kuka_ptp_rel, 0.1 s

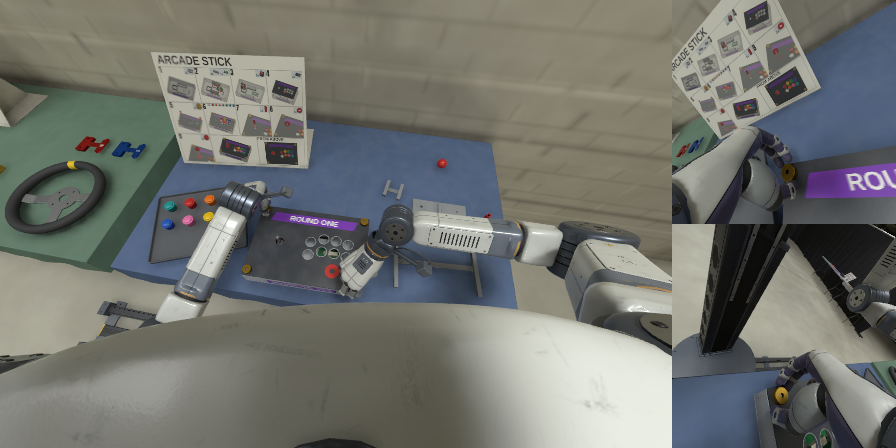R joints 41 42 -83 114 79 -62 -65, 275 -71 77, 1 0 -100, -61 79 -1, 26, tips 15 26 124, 24 68 126, 7 68 125, -10 41 65, -21 39 59. L joints 9 18 -22 103 -1 -73 37, 531 194 78, 0 -1 -100, -98 -18 0, 25, tips 15 -27 124, 24 -67 125, 6 -67 125, -10 -40 63, -22 -40 57. Torso joints 775. Base. Head -3 62. Camera 114 -3 728, 47 -2 -88, -5 -100 0

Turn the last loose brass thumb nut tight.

R: PTP_REL {A1 1.31, A2 -1.82, A3 -0.93, A4 -1.62, A5 1.78, A6 -3.39, A7 -4.72}
R: GRIP(16.8)
L: PTP_REL {A1 1.16, A2 -0.84, A3 -1.30, A4 -1.13, A5 -2.88, A6 -3.26, A7 6.16}
L: GRIP(15.7)
L: SET_thumb({thumb_x -0.2, thumb_y -1.2, thumb_z 0.5})
